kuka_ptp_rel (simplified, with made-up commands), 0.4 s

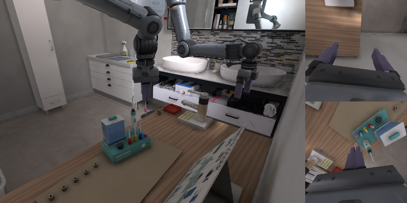R joints 74 45 -108 120 -70 -24 11, 324 -199 1051, 0 0 -100, -47 -88 0, 3. L joints 15 1 1 85 5 -99 -6, 518 266 1013, 0 0 -100, 0 100 0, 94. Torso joints 671. Base. Camera 823 -595 1320, -69 60 -41, 65 76 0

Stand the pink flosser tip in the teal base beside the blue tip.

R: PTP_REL {A1 -4.26, A2 -2.46, A3 -4.05, A4 -7.22, A5 8.02, A6 -3.26, A7 -22.35}
R: GRIP(0.3)
L: PTP_REL {A1 0.01, A2 -0.01, A3 0.02, A4 -0.17, A5 -0.01, A6 0.17, A7 -0.01}
SET_torso({t1 1.1})
